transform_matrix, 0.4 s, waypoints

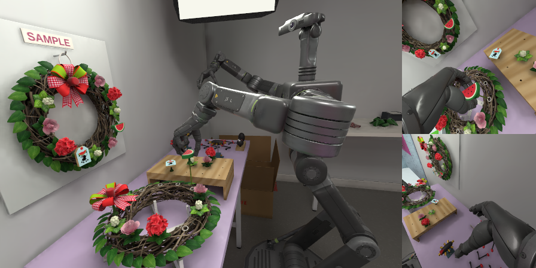R 500 -291 377, -21 43 -88, 90 43 0, 96, tips 15 -12 123, 21 106 124, 4 106 125, -13 107 122, -28 104 102. L 414 335 163, 0 -1 -100, -100 1 0, 30, tips 16 -23 124, 24 -68 125, 6 -68 125, -11 -43 56, -22 -42 50. Base. Camera 170 911 404, 31 -91 -27, -95 -30 -7
right matrix: -0.380 0.901 -0.208 0.500 0.790 0.434 0.434 -0.291 0.481 0.000 -0.877 0.377; gripper: 0.096; thumb: 0.015 -0.012 0.123; index: 0.021 0.106 0.124; middle: 0.004 0.106 0.125; ring: -0.013 0.107 0.122; little: -0.028 0.104 0.102
left matrix: -0.006 -1.000 -0.001 0.414 -1.000 0.006 -0.006 0.335 0.006 0.001 -1.000 0.163; gripper: 0.030; thumb: 0.016 -0.023 0.124; index: 0.024 -0.068 0.125; middle: 0.006 -0.068 0.125; ring: -0.011 -0.043 0.056; little: -0.022 -0.042 0.050
base: 0.000 0.000 0.000

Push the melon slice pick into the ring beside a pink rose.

right matrix: -0.381 0.901 -0.208 0.500 0.790 0.434 0.433 -0.291 0.480 0.001 -0.877 0.377
left matrix: -0.006 -1.000 0.001 0.414 -1.000 0.006 -0.006 0.334 0.006 -0.001 -1.000 0.120; gripper: 0.015; thumb: 0.016 -0.033 0.122; index: 0.023 -0.064 0.124; middle: 0.006 -0.064 0.124; ring: -0.010 -0.042 0.056; little: -0.021 -0.041 0.051
